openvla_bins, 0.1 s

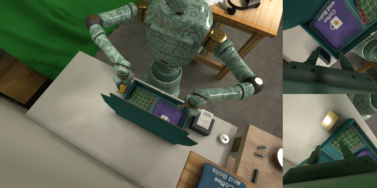R -110 -50 1026, -6 46 88, 87 -40 27, 60. L 259 106 944, -8 45 89, -9 -89 45, 60. Base. Camera 1864, 2 -39 -92

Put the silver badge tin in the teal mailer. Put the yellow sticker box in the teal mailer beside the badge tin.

127 125 129 127 130 137 142 140 132 127 127 124 120 142 128 128 128
